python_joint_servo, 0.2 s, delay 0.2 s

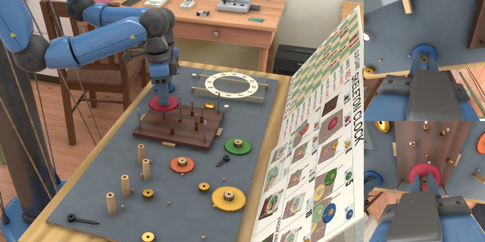R joints -26 10 98 -1 -103 6, 464 -43 95, 8 3 -100, 33 -94 0, 20. L joints -9 -5 103 1 -98 -11, 391 152 27, -1 0 -100, -34 -94 1, 19. Torso joints 801. Base. Camera 822 -965 685, -26 79 -56, 95 31 0
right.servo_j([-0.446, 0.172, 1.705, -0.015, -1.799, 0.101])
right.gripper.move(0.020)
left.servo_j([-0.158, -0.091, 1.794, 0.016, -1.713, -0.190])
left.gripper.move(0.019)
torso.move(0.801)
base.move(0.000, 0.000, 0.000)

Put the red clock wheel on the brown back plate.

right.servo_j([-0.445, 0.169, 1.689, -0.015, -1.780, 0.101])
right.gripper.move(0.000)
left.gripper.move(0.000)
